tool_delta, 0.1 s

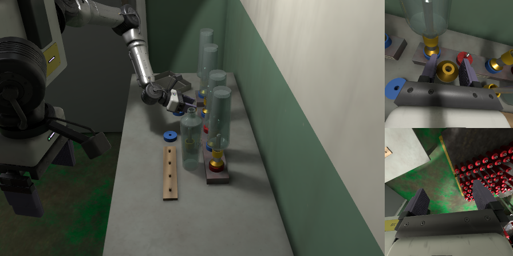R -208 375 381, 0 100 0, -15 0 -99, 94. L 8 798 1264, 92 38 13, 14 0 -99, 47. Base. Camera 915, 1 59 81, 100 -2 0

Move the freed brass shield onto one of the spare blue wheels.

R500500500 L475460481505501498490 B500500500
